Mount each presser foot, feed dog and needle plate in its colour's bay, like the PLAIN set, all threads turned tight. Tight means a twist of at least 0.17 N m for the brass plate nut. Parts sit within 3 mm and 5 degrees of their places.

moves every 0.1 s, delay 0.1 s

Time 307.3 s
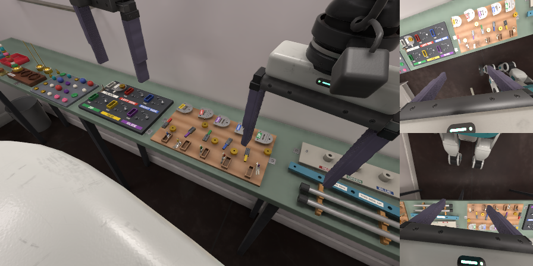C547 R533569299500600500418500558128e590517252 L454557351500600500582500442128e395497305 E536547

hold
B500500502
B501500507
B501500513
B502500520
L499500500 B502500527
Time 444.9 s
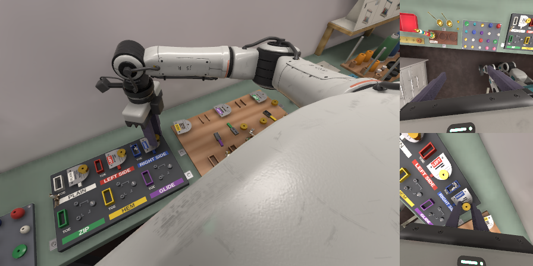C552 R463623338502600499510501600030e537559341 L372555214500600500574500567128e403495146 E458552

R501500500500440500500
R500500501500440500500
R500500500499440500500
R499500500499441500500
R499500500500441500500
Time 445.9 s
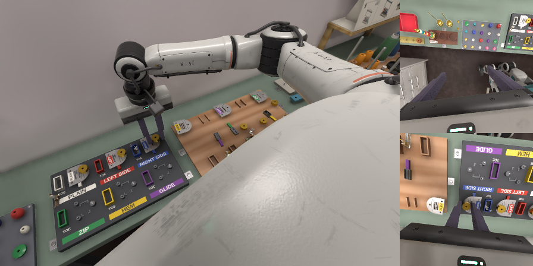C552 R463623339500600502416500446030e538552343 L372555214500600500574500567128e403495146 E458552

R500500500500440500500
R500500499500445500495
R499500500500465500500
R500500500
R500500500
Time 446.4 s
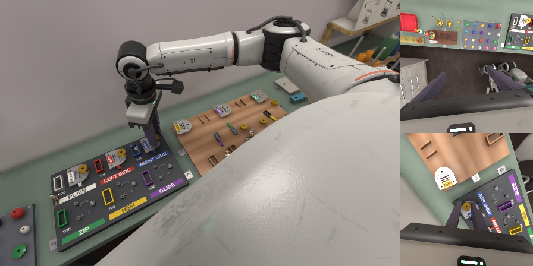C552 R463623339498600501488500401030e539550343 L372555214500600500574500567128e403495146 E458552

hold
R500500500500500500495
hold
hold
R500500500500504500500
R500500500500525500500
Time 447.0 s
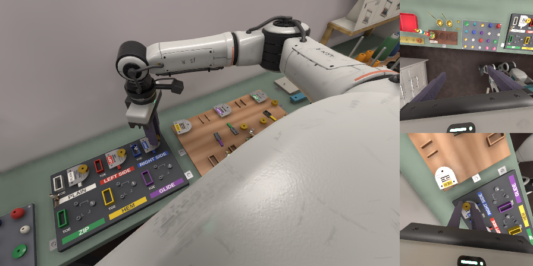C552 R463623339498600501488500401024e539550343 L372555214500600500574500567128e403495146 E458552

R500500500500547500500
R500500500500558500500
R500500500500560500500
R500500500500560500500
R500500500500560500500
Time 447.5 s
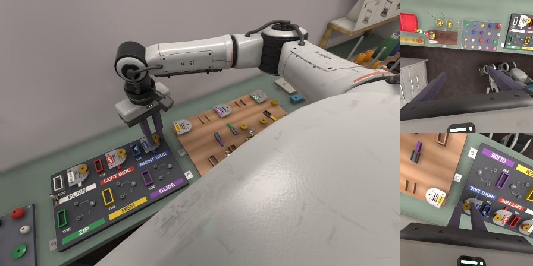C552 R463623339499600502419500441024e539552343 L372555214500600500574500567128e403495146 E458552

R500500500500560500500
R500500500500560500500
R500500499500560500500
R500500499500560500500
R500500499500560500500
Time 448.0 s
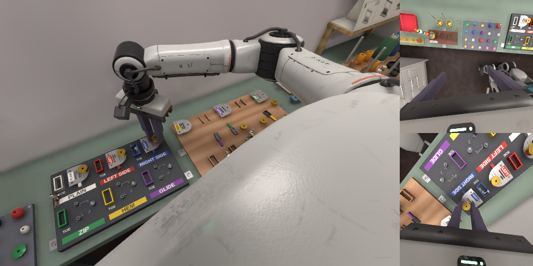C552 R463623339501600501412500547024e538555342 L372555214500600500574500567128e403495146 E458552

R500500499500560500500
R499500499500560500500
R499500500500560500500
R499500500500560500500
R499500500500560500500
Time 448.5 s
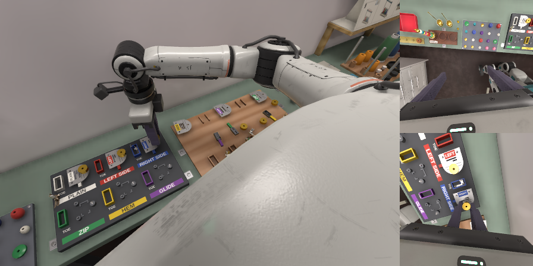C552 R463623338502600499504501600024e537559341 L372555214500600500574500567128e403495146 E458552

R499500500500560500500
R499500500500560500500
R499500500500560500500
R499500500500560500500
R499500500500559500500
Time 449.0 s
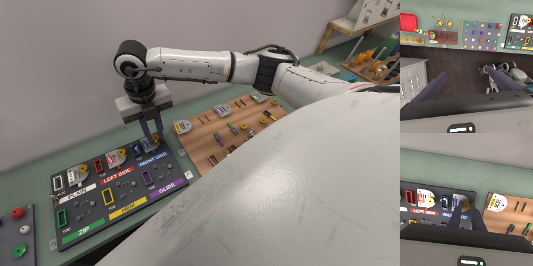C552 R463623338500600498592501539024e538563339 L372555214500600500574500567128e403495146 E458552

R499500501500559500500
R499500501500560500500
R499500501500560500500
R500500501500560500500
R500500501500556499500
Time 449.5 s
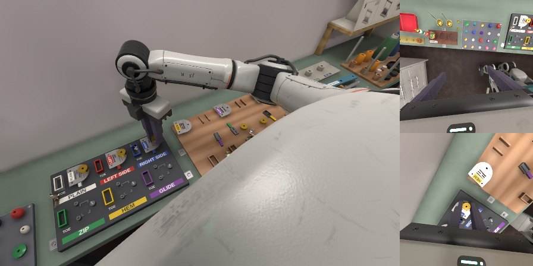C552 R463623338498600499576500435024e538568337 L372555214500600500574500567128e403495146 E458552

R500500501500535499500
R500500500500513500500
hold
hold
R500500500500500500510
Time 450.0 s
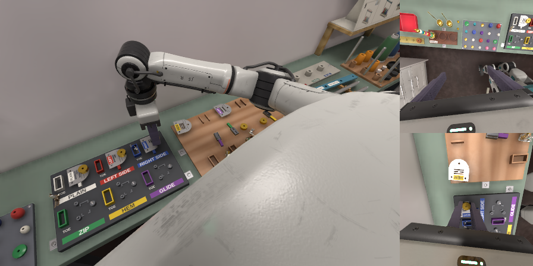C552 R463623338498600500531500405024e538571336 L372555214500600500574500567128e403495146 E458552

R500500500500500500506
hold
hold
hold
hold
R500500500500496500500
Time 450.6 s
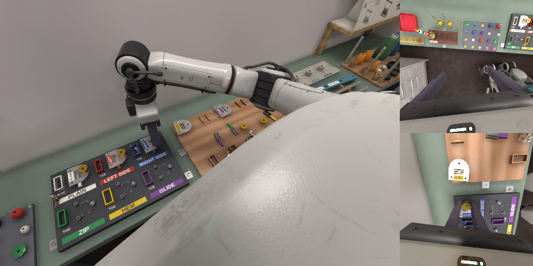C552 R463623338498600500531500405030e538571336 L372555214500600500574500567128e403495146 E458552

R500500500500475500500
R500500500500452500500
R500500500500442500500
R500500500500441500500
R501499500500441500500
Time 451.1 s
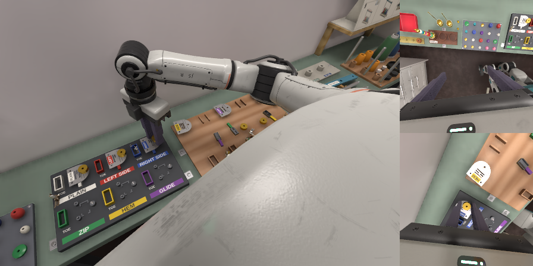C552 R463623338499600499585500447030e538568337 L372555214500600500574500567128e403495146 E458552

R501500500500440500500
R500500500500440500500
R500500500500440500500
R500500500500440500500
R500500500500440500500
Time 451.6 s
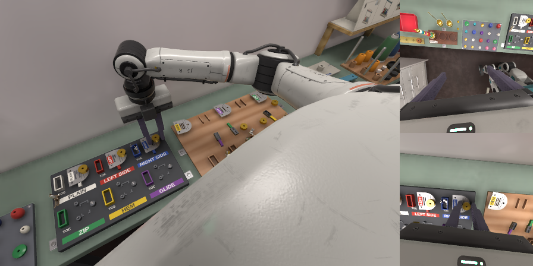C552 R463623338501600499584500554030e538563340 L372555214500600500574500567128e403495146 E458552

R500500500499440500500
R500500500499440500500
R501500500500441500500
R500499500500441500500
R500500501500440500500
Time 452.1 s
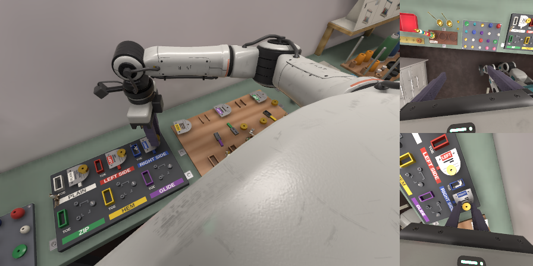C552 R463623338502600500489500599030e537558341 L372555214500600500574500567128e403495146 E458552

R500500501499440500500
R500500500499440500500
R499500500500440500500
R500500500500440500500
R500500500500441500500
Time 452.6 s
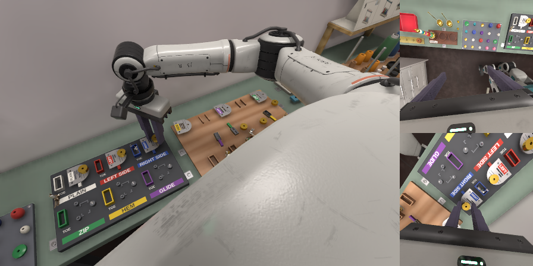C552 R463623339501600501405501532030e538555342 L372555214500600500574500567128e403495146 E458552

R500500500500441500500
R500500500500440500500
R500500500499440500500
R499499500499440500500
R500500500500440500500
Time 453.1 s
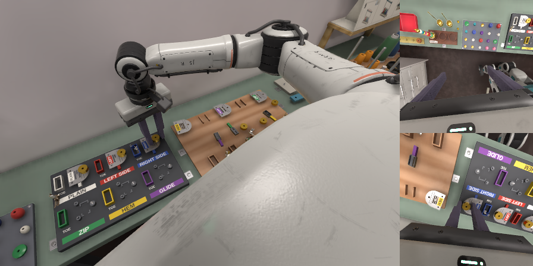C552 R463623339499600501429500429030e539552343 L372555214500600500574500567128e403495146 E458552

R500500499500444500495
R500500500500465500500
hold
R500500500
R500500500500500500495
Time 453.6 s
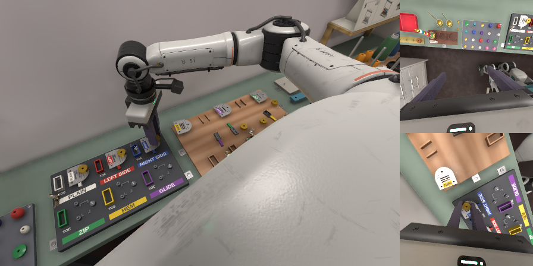C552 R463623339499600500487500401025e539550343 L372555214500600500574500567128e403495146 E458552

hold
R500500500500504500495
R500500500500525500500
R500500500501547500500
R500500500501558500500
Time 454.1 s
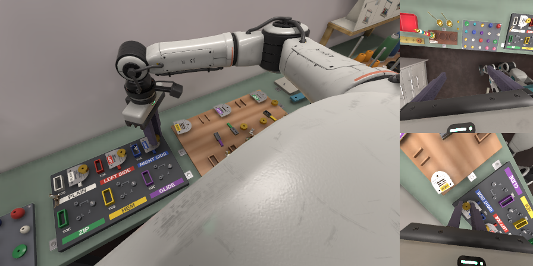C552 R463623339499600500462500407024e539550343 L372555214500600500574500567128e403495146 E458552

R500500500500560500500
R500500500500560500500
R500500500500560500500
R500500500500560500500
R500500500500560499500
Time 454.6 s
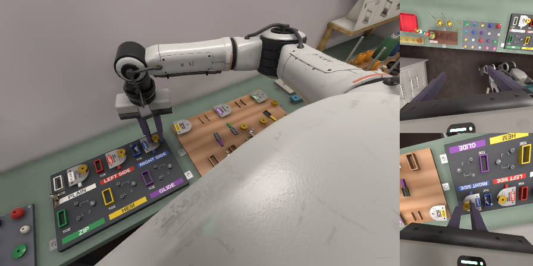C552 R463623339500600501400500494024e538553343 L372555214500600500574500567128e403495146 E458552

R500500500500560499500
R500500500500560500500
R500500500500560500500
R500500500500560500500
R500500500500560500500
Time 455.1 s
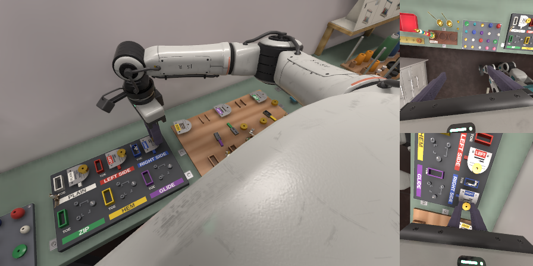C552 R463623339501600500451500587024e538557342 L372555214500600500574500567128e403495146 E458552

R500500500500560500500
R499500500500560500500
R499500500500560500500
R499500500500559500500
R499500500500559500500
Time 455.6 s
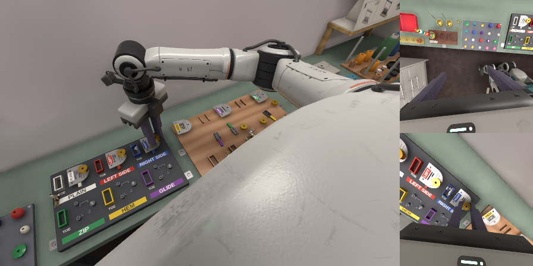C552 R463623338501600499557500582024e538561340 L371555214500600500574500567128e403495146 E458552

R499500500500560500500
R499500500500560500500
R499500500500560500500
R499500500500560500500
R499500500500560500500
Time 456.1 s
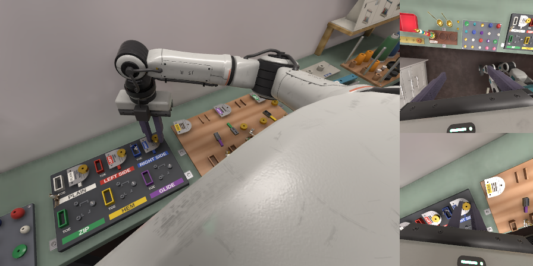C552 R463623338499600498599500484024e538565339 L372555214500600500574500567128e403495146 E458552

R499500500500560500500
R499500501500560500500
R500500501500556500500
R500500500500535500500
R500500500500513500500
